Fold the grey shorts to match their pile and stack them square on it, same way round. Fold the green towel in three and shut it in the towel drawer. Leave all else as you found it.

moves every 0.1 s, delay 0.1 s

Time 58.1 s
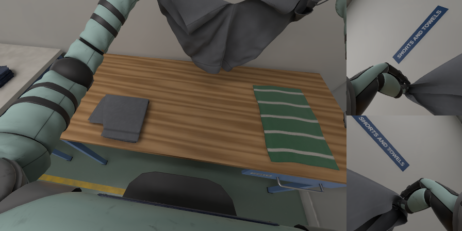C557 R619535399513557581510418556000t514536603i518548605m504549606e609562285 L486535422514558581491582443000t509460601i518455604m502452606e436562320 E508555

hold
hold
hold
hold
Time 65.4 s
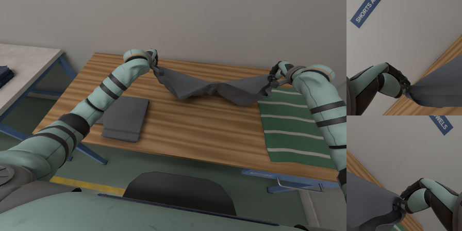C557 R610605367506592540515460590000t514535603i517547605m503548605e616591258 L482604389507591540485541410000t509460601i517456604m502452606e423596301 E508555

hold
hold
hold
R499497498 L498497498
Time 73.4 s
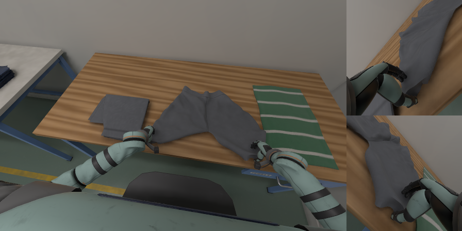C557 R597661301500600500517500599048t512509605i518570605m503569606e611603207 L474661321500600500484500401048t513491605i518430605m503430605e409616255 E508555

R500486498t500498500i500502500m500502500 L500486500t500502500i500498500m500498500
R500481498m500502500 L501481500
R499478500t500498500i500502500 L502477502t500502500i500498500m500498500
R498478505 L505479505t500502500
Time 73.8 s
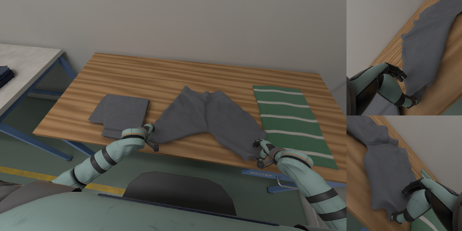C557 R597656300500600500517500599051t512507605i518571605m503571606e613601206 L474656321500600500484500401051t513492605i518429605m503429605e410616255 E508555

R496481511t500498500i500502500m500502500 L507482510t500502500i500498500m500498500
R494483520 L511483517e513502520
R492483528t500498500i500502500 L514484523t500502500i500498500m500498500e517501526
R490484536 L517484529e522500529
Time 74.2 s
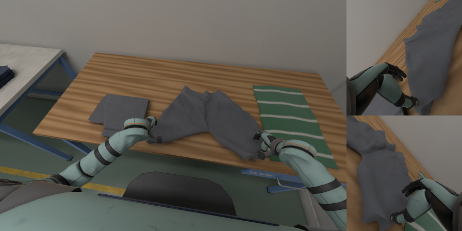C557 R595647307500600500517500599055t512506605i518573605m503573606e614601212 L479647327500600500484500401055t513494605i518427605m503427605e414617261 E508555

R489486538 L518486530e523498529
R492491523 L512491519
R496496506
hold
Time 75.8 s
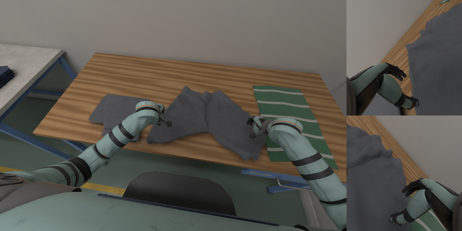C557 R590643322500600500517500599057t512505605i518574605m503574606e612605230 L487643340500600500484500401057t513495605i518426605m503426605e425617274 E508555

R486499536 L520499531
R486498535 L520499530
R486498534 L520498529
R486499533 L520498529e520484527
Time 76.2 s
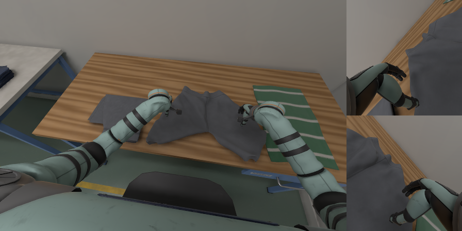C557 R584643340500600500517500599057t512505605i518574605m503574606e606607245 L497644354499600499484499401057t513496605i518426605m503426605e435613284 E508555

R486498534 L520498529
R486499535 L521499530e521479527
R486499535 L521499530e520474529
R486499535 L521498530e523473527
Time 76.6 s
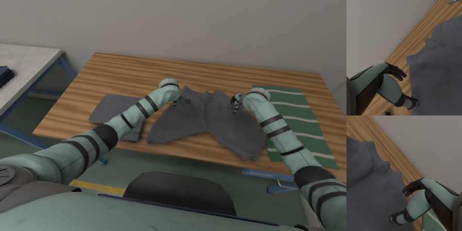C557 R578644356500600500517501599057t512505605i518574605m503574606e598605261 L507644368499600499484499401057t513496605i518426605m503426605e444605296 E508555

R487498532 L518497528e526475521
R492498519 L511497516
R497497505 L503497504
hold
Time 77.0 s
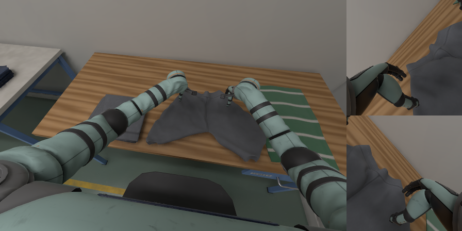C557 R574644367500600500517500599057t512505605i518574605m503574606e591601272 L513644377499600499484499401057t513496605i518426605m503426605e454595303 E508555

hold
hold
hold
B504500500
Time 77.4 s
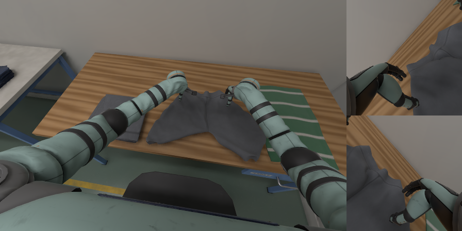C557 R574644367500600500517500599057t512505605i518574605m503574606e591601273 L513644377500600500484500401057t513496605i518426605m503426605e454595304 E508555

B516500498
B529500497
B535500497
B534500497
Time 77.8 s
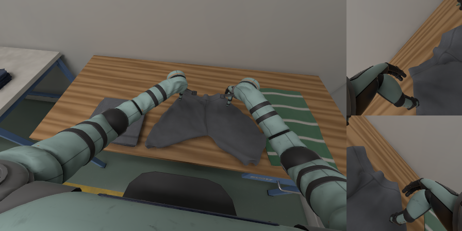C557 R574643369500600501517499599057t512505605i518574605m503574606e591601274 L513643379500600501484501401057t513496605i518426605m503426605e454595305 E508555

B524500497
B510500499
hold
hold
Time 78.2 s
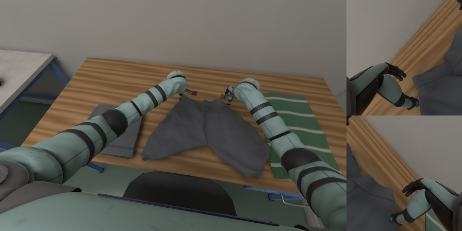C558 R574645365500600499517501599057t512505605i518574605m503574606e591601267 L513645375500600499484499401057t513496605i518426605m503426605e452595299 E508555

hold
hold
hold
hold
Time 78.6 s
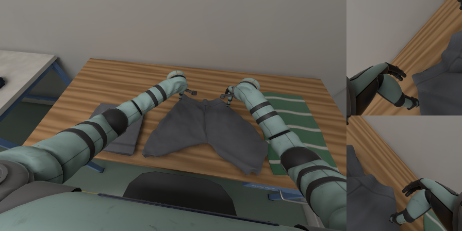C557 R574644368500600500517500599057t512505605i518574605m503574606e591601274 L513644378500600500484500401057t513496605i518426605m503426605e454595305 E508555

hold
hold
hold
hold
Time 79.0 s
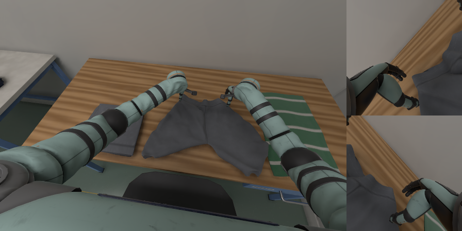C557 R574644367500600500517500599057t512505605i518574605m503574606e591601272 L513644377500600500484500401057t513496605i518426605m503426605e454595304 E508555

hold
hold
hold
hold
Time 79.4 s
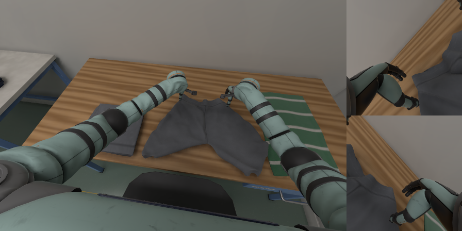C557 R574644367500600500517500599057t512505605i518574605m503574606e591601272 L513644377500600500484500401057t513496605i518426605m503426605e454595304 E508555

L502502505500506500500t500499500i500501500
L505508513500511500500t500501500i499500500
L506510515500513500500t500495500i500503500m500502500
L505509513500513500500t500499500i500501500
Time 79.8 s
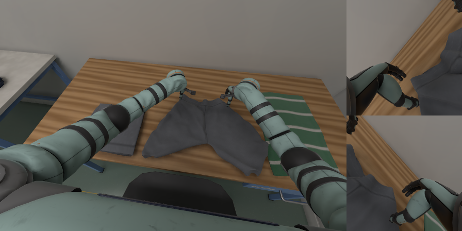C557 R574644367500600500517500599057t512505605i518574605m503574606e592601273 L515646380500600500475500403057t513495605i518426605m503426605e456592306 E508555

L503509510501513499500t500494500i500504500
L502509507501512499500t500501500i500499500
L501508504500508499500i500499500
L501508500
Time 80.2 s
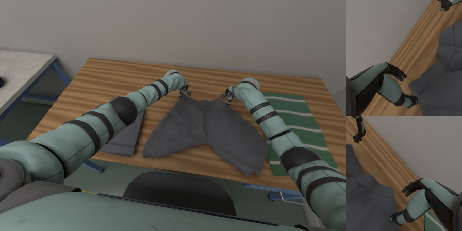C557 R574644367500600500517500599057t512505605i518574605m503574606e591601272 L517651385500600500457500410051t513492605i518429605m503427605e463586308 E508555

L500508499
L499506498e530481497
L498501498501499501500e520487498
hold
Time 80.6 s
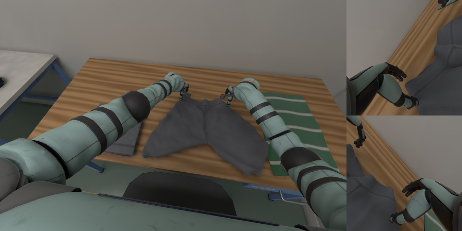C557 R574644367500600500517500599057t512505605i518574605m503574606e591601272 L517656386501600500455500411054t513494605i518427605m503427605e474579308 E508555

hold
hold
hold
hold
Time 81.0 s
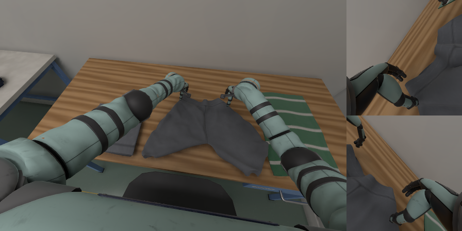C557 R574644367500600500517500599057t512505605i518574605m503574606e591601272 L517655386500600500455500411054t513494605i518427605m503427605e476578308 E508555

Le507495499
hold
Le507496500
hold
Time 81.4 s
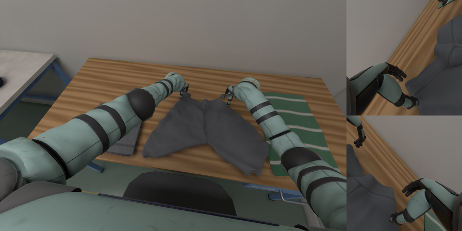C557 R574643367500600500517500599057t512505605i518574605m503574606e591601272 L517655386500600500455500411054t513494605i518427605m503427605e478576307 E508555

hold
hold
hold
L499498497
L500497497500501499500
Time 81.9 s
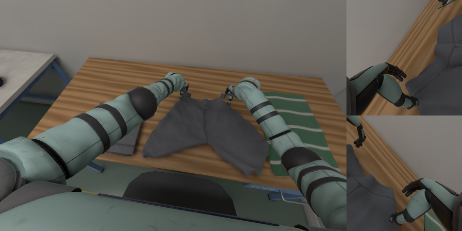C557 R574643367500600500517500599057t512505605i518574605m503574606e592601272 L517655386500600500455500411054t513494605i518427605m503427605e479575307 E508555

L502496498499501499500
L503494497498501498500e478515504
L501492496498501498500e474517504
L499489495498501499500e471517502
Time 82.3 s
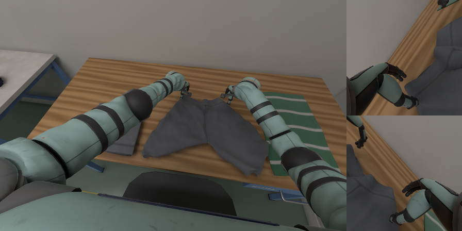C557 R574643367500600500517500599057t512505605i518574605m503574606e591601272 L519654386501600499454499411054t513494605i518427605m503427605e475578308 E508555

L495486493e469519501
L492485491501500501500
L491485491502499501500
L493488491502499500500
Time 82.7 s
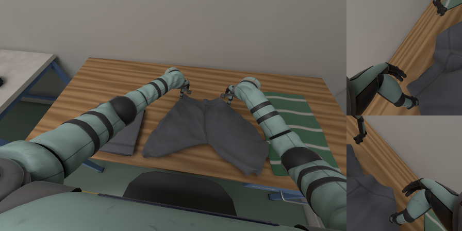C557 R574643367500600500517500599057t512505605i518574605m503574606e592601272 L517649384501600498453498412054t513494605i518427605m503427605e461587308 E508555

L495492494502499500500
L497495497
hold
hold
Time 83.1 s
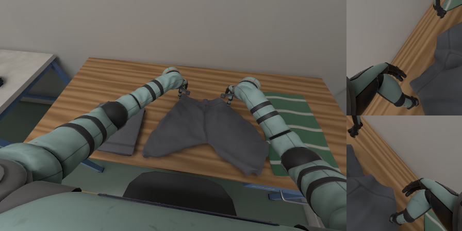C557 R574643367500600500517500599057t512505605i518574605m503574606e592601272 L515646382500600500455500411054t513494605i518427605m503427605e454591307 E508555

hold
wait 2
L500497497
hold
hold
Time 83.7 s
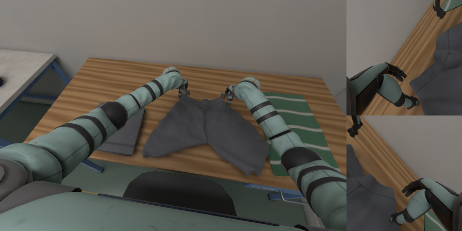C557 R574643367500600500517500599057t512505605i518574605m503574606e592601272 L515646381500600500455500411054t513494605i518427605m503427605e454591307 E508555

hold
L499497499
hold
R499497499e501505502 Le499504503
Re502509503 Le497509504
Re503511503 L499498498e496512504
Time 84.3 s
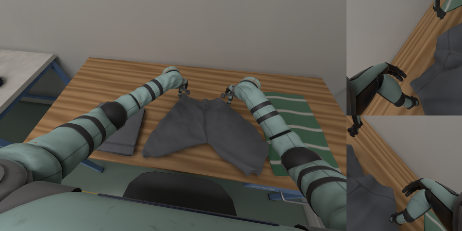C557 R574642367500600500517500599057t512505605i518574605m503574606e592601272 L515644381500600500455500411054t513494605i518427605m503427605e453591307 E508555

Re503511504 Le496512504
R500497499e503514504 L499497499e496514505
Re503516505 Le496516506
Re503517506 Le496518507
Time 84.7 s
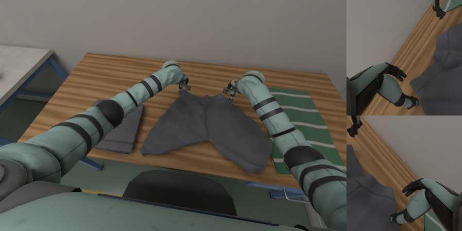C558 R574635365500600500517500599057t512505605i518574605m503574606e593600271 L515638379500600500455500411054t513494605i518427605m503427605e450590307 E508555

R499497499e503518507 Le497518507
Re503517507 Le497518508
Re503517508 Le498517508
Re503517508 Le498517508
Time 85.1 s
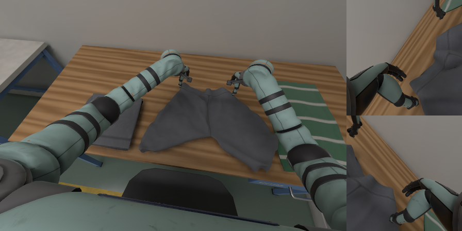C560 R573626361500600500517500599057t512505605i518574605m503574606e594599270 L514629376500600500455500411054t513494605i518427605m503427605e448590306 E508555

Re503517509 Le499517509
Re502517510 Le500518509
Re502518510 Le500518509
Re502518511 Le500517510
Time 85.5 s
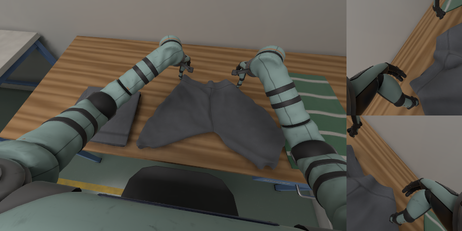C562 R572616357500600501517500599057t512505605i518574605m503574606e595597269 L514619372500600500455500411054t513494605i518427605m503427605e446588305 E508555

Re501518511 Le501517510
R500499499e501516511 L500499499e501516510
Re501513510 Le501513509
Re500510508 Le502510507
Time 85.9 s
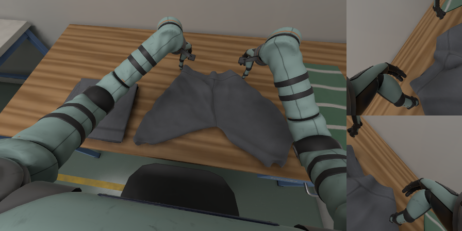C564 R572607353500600501517500599057t512505605i518574605m503574606e595596269 L513609367500600500455500411054t513494605i518427605m503427605e444587305 E508555

R499499499e500507506 Le502507505
Re500505505 L499500498
hold
hold
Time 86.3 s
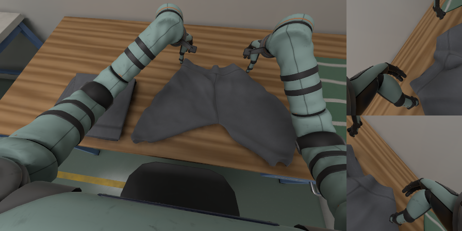C565 R571600349500600500517500599057t512505605i518574605m503574606e595593268 L513603364500600500455500411054t513494605i518427605m503427605e444585304 E508555

L499499499
hold
hold
L502506505
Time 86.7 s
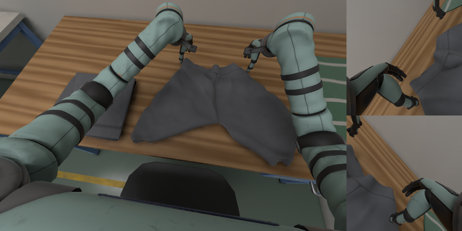C565 R571600349500600500517500599057t512505605i518574605m503574606e595593268 L512603364500600500455500411054t513494605i518427605m503427605e444585304 E508555

L504512511
L504514510
L503514507500500500500
L502513503
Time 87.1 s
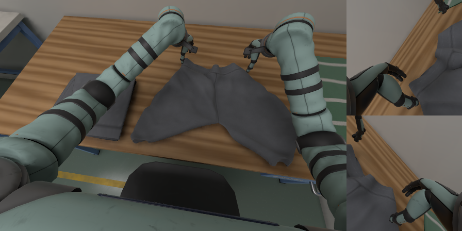C565 R571600349500600500517500599057t512505605i518574605m503574606e595593268 L514607368500600500455500411054t513494605i518427605m503427605e446584304 E508555

L501512501
L500513500
L500513500
L500512500
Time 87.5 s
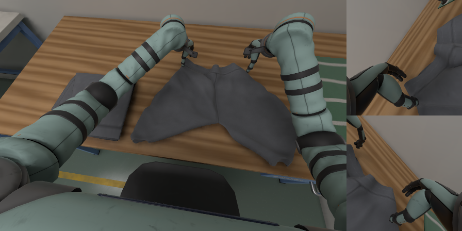C565 R571600349500600500517500599057t512505605i518574605m503574606e595593268 L515614369500600500455500411054t513494605i518427605m503427605e447586303 E508555

L500512499
L499512499
L499510499
L500505499
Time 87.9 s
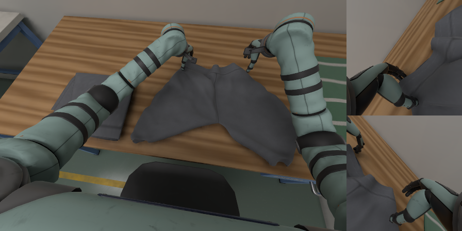C565 R571600349500600500517500599057t512505605i518574605m503574606e595593268 L515619369500600500455500411054t513494605i518427605m503427605e447587302 E508555

hold
hold
L499500499t500498500i500502500m500503500
L499502499t500497500m500501500
Lt501486499i500509500m500505500
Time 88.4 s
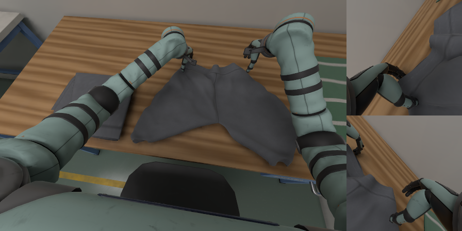C565 R571600350500600500517500599057t512505605i518574605m503574606e595593268 L515622369500600500455500411054t513494605i518427605m503428605e448588302 E508555

Lt500496500i500504500
Lt500498500i500501500m500501500
Lt501487498i500509499m500506499
Lt501476495i499516497m500509498
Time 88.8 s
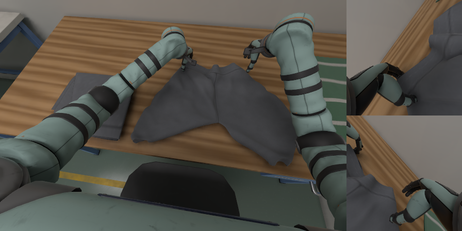C565 R571600350500600500517500599057t512505605i518574605m503574606e595593268 L515622370500600500455500411044t513489605i518433605m503432605e448588302 E508555

Lt502473494i499517497m500510498
Lt501480495i500513497m500509499
Lt500494499i500505499
Lt499503502i500501501m500504501
